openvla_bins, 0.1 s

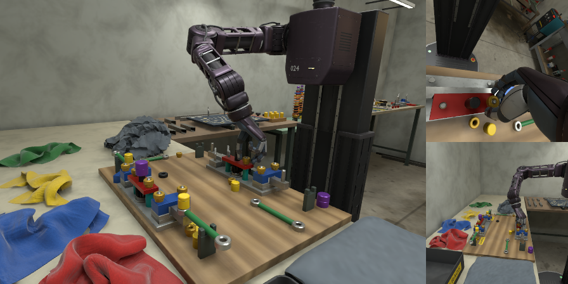R 95 44 736, -23 94 24, 97 23 4, 26, tips 12 20 105, 20 58 105, 6 58 106, -8 33 55, -18 33 50. Base. Camera 319, 3 -97 -25

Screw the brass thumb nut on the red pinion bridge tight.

128 128 128 129 86 116 82 128 128 128 128 128 128 128 128 128 128 128 128 128 128 128 128 128 128
